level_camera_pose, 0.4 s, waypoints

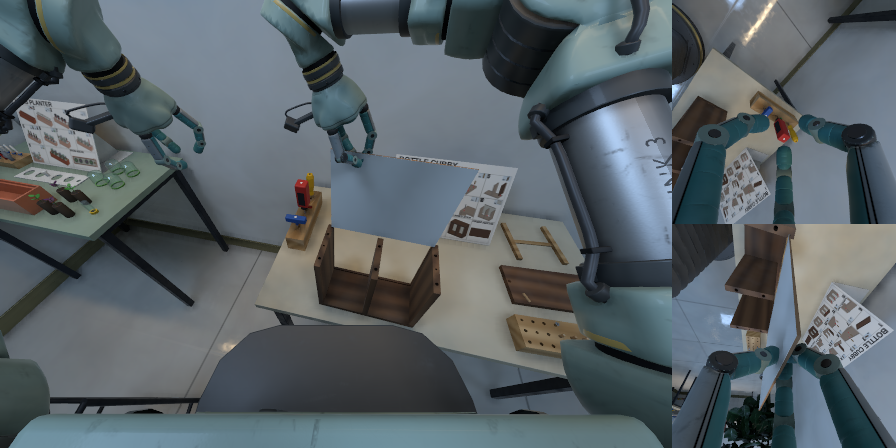R 49 255 399, 42 91 -1, 46 -20 86, 0, tips 0 -12 143, 6 -2 145, -3 2 144. L -320 259 423, 0 95 31, -88 -15 46, 36, tips 0 26 147, 23 -13 147, -23 -13 147. Base. Head 0 49. Camera 729, 0 76 66, 100 0 0
R512564350542591499546480586000t500500500i500500500m500500500 L420565356500595531412485546036t500500500i500500500m500500500 B500500500 E500500

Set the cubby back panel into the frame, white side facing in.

R512604349543590499546479586047t501532473i460482456m530478467 L420565356500595531412485546037t500501500m500499500
